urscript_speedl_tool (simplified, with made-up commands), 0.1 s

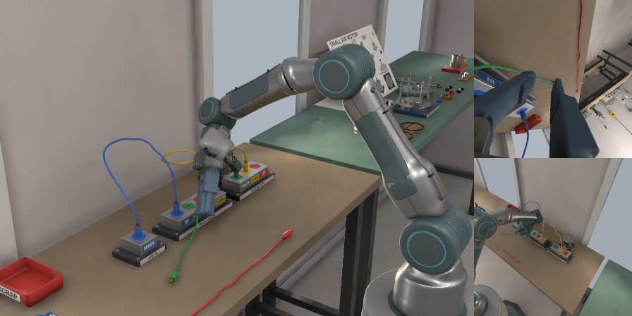R -73 714 1367, -10 74 -66, 29 -61 -74, 32. Camera 1664, 0 39 92, 100 0 0

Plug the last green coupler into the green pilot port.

speedl(in_tool([-0.085, 0.051, 0.090, 0.30, 0.81, -1.05]), a=5)
rq_move(165)
